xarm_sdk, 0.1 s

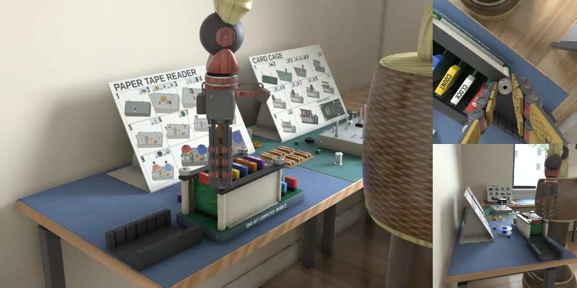R 369 351 149, 1 0 -100, -56 83 0, 23. Base. Camera -224 1118 538, 59 -74 -32, -79 -62 -1
arm.set_servo_cartesian([368.6, 351.2, 148.8, -179.9, 0.4, -145.8])
arm.set_gripper_position(149)
base.move(0.0, 0.0, 0.0)

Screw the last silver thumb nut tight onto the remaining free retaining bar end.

arm.set_servo_cartesian([367.3, 350.6, 149.0, -179.9, 0.3, -174.8])
arm.set_gripper_position(126)
base.move(0.2, 0.2, 0.0)
